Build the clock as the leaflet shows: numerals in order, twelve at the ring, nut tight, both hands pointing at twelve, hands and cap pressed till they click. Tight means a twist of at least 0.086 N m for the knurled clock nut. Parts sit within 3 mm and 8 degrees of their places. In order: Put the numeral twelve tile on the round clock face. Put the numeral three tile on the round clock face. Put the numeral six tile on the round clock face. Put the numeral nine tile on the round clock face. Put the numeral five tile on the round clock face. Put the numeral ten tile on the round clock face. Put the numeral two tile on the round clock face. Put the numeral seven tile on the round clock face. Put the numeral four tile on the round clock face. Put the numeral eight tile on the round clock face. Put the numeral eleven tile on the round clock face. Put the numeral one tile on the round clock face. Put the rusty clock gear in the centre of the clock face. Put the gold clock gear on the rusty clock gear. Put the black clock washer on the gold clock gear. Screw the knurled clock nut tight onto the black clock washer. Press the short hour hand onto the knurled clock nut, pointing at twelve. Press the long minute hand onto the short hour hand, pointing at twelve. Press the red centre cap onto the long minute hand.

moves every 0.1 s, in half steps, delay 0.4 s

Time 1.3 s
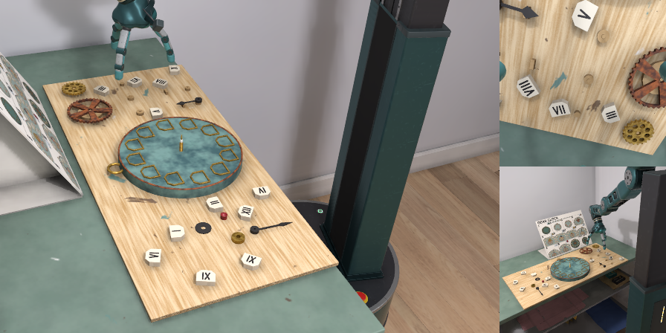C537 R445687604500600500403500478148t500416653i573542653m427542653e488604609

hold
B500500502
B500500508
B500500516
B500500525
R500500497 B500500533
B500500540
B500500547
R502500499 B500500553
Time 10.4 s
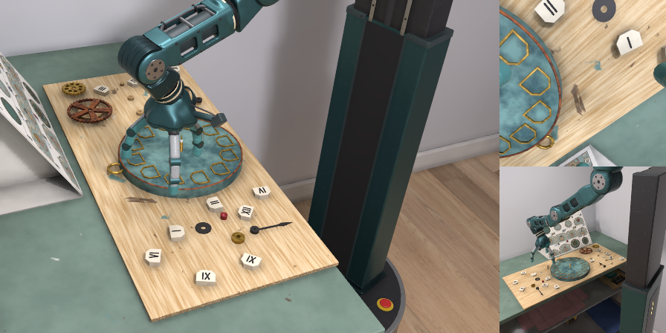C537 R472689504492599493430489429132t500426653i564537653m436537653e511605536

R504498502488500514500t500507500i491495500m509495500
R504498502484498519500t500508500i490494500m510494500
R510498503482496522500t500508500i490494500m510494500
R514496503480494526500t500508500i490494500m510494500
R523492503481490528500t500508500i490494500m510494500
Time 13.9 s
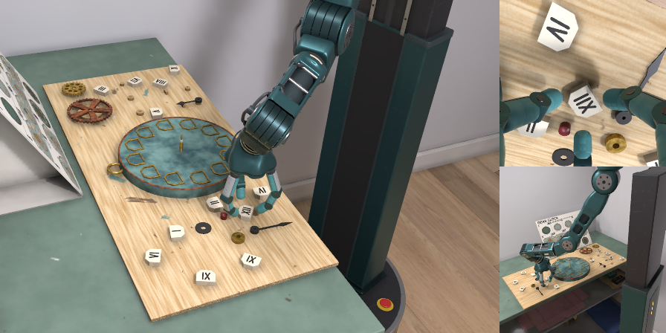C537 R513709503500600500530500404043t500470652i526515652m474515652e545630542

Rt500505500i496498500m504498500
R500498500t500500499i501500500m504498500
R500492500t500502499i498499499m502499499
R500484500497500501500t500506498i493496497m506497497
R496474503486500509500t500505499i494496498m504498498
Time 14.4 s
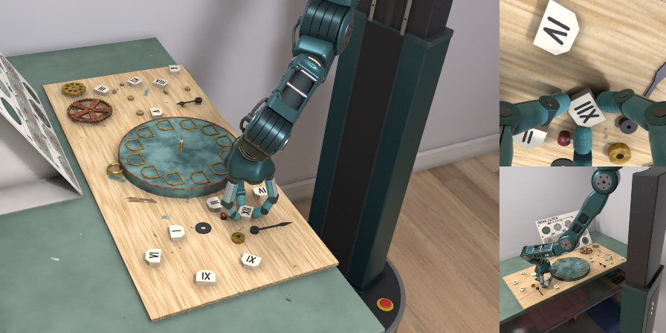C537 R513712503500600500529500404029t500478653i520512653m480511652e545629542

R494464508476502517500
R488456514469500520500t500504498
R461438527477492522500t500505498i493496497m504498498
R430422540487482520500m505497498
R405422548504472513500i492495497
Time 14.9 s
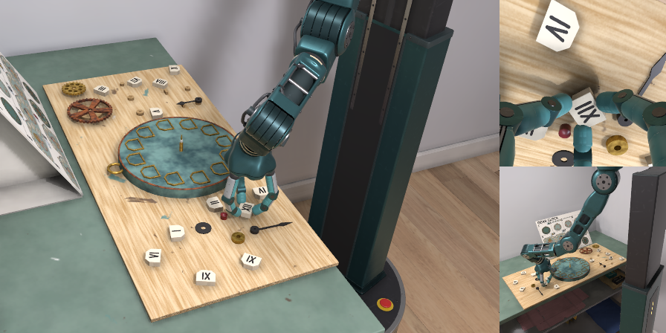C537 R512707503496600494529495405027t500479653i520512653m482511652e548634550

R394432553518464505500t500505498
R384442555528458494500
R380448557532454485500
R378454561529452483500
R380458562518452487500
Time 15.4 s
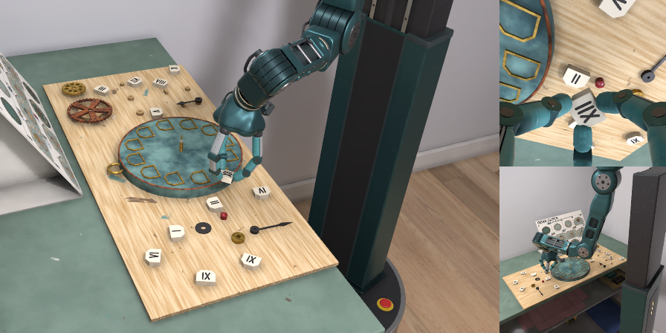C537 R497690511484597481545490411026t500480652i520511653m482511652e549638561

R392466557510458494500
R406474551504468497500
R434486536502482501500
R458494521
R480500508
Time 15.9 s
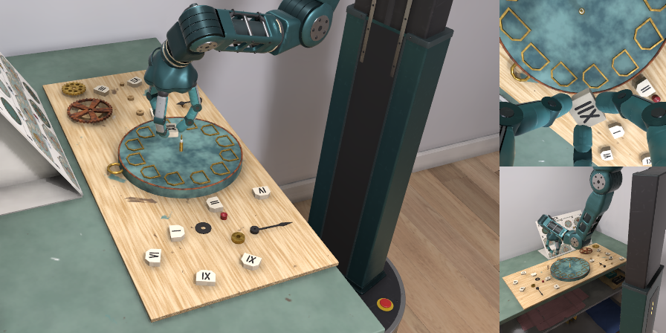C537 R470679526499600498574499433026t500480652i520511653m482511652e533633557

hold
hold
hold
R500504500
R500514500e502514501
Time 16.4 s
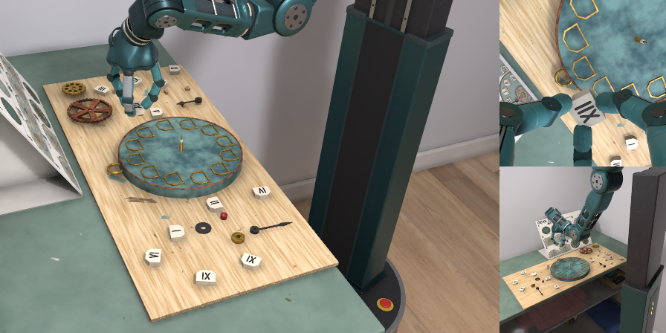C537 R454675534500600500583500445026t500480652i520511653m482511652e524629558

R500530500e500532500
R502544501e500544500
R500552500e502546501
R500552500e502544501
R500546500e500544500
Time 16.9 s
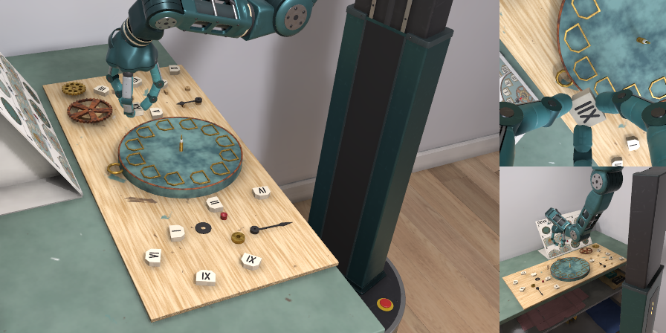C537 R454678534500600500583500445026t500480652i520511653m482511652e525632558

R500542500e500544500
R500544500e500544500
R500544500e500544500
R500542500e500544500
R500542500i493495496m506498498e500544500
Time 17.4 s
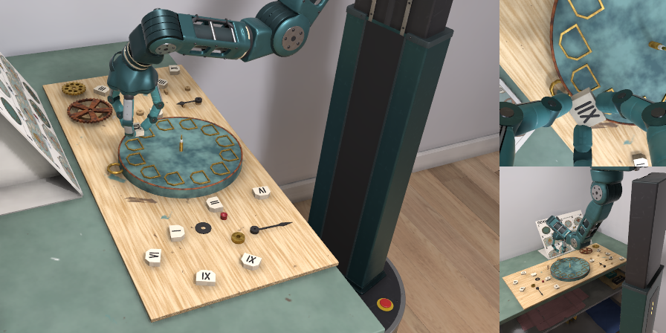C537 R454689534500600500583500444026t500480652i520511653m482511652e525641558

R500536500e500542500
R500522500e498534499
hold
hold
R500500500
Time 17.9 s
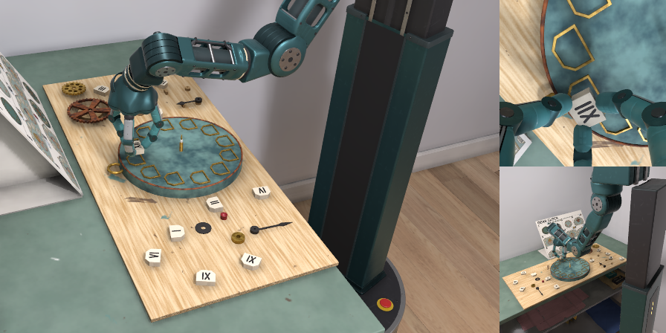C537 R454702534500600500583500444026t500480652i520511652m482511652e525655558

hold
hold
R500506500500498500500
R498512499500496500500
R500514500
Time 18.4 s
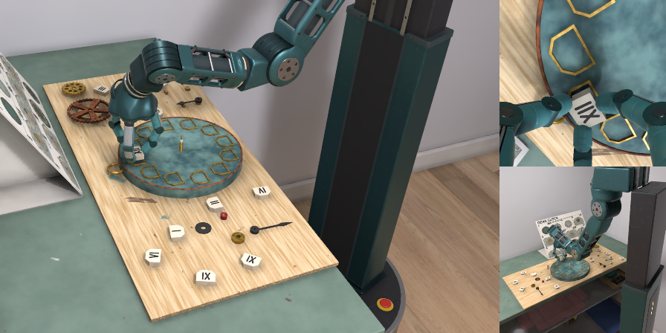C537 R454703534500600500583500444026t500480652i520511652m482511652e524657558

R500512500i493495497m505498498
hold
R500504500i493495497m505498498
Ri493494497m505499498
Ri493494497m505499499
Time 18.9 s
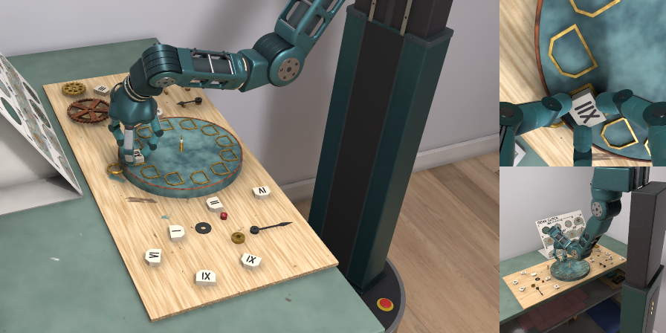C537 R454706534500600500584500446026t500480652i520511652m482510652e525657559

Rt500504499i495496498m504499499
R500502500t500501500i498499500m501500500
R500500500t500499500i501500500m499500500
Rt500499500m499501500
Rt500498499i501501499m498501500
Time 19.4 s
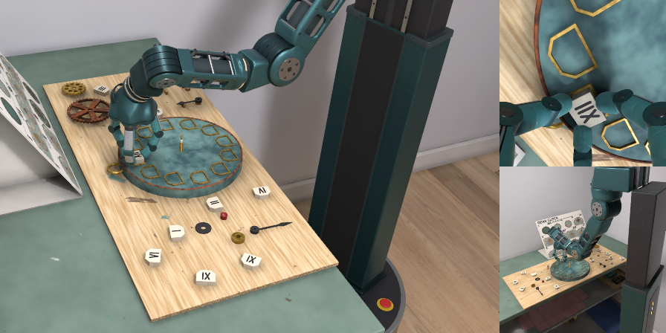C537 R454706534500600500584500446026t500480652i520511652m482510652e525657559

Rt500498500i502501500m498501500
R500498500t500493500i505503500m495503500
R500492500t500493500m495503500
R500484500
R499476502m497502501
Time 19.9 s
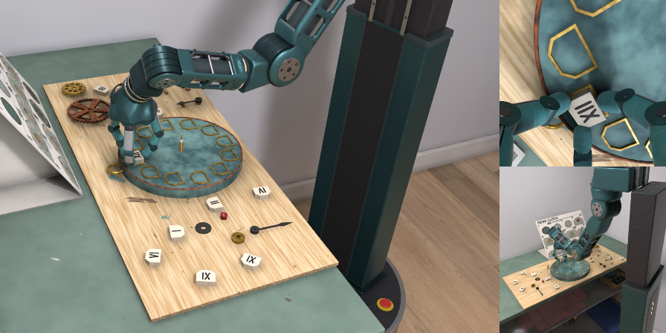C537 R454706534500600500584500446031t500477652i522513652m480512652e525657559

R497472510500502500500
R483474541500510500500
R469480576500518500500
R457488609500524500500
R450496623500528500500
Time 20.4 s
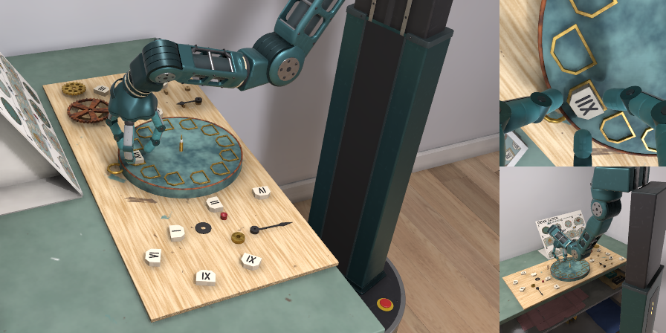C537 R454702534500600500584500446043t500470652i526515652m474515652e525657558

R450502627500528500500
R449504629500528500500
R450506627500526500500
R450510627502526501500
R450514627502524501500
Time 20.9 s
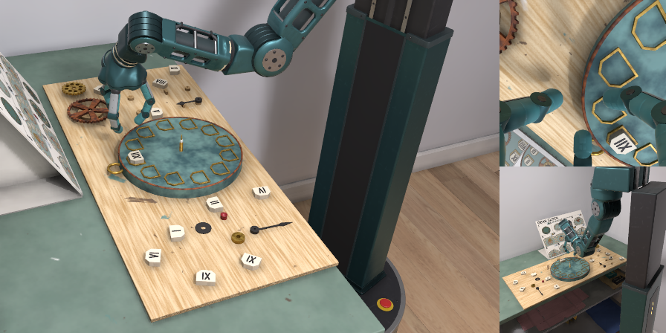C537 R445699558500600499572500431044t500470652i526515652m474515653e519656566

R450518623502522501500
R455522614502520501500
R462526595502518501500
R476526560502512501500
R488524528
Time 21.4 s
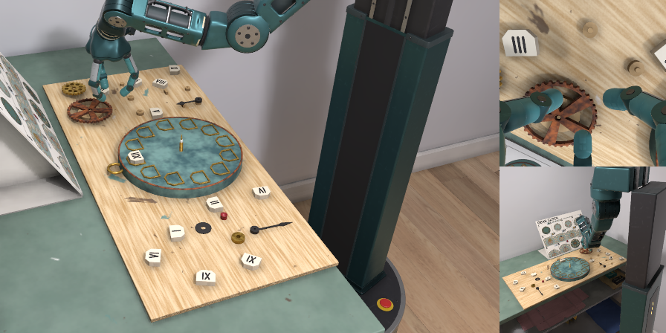C537 R432701592500600499554499416044t500470652i526515652m474515653e508650579

R497516505
hold
R499500497
hold
hold
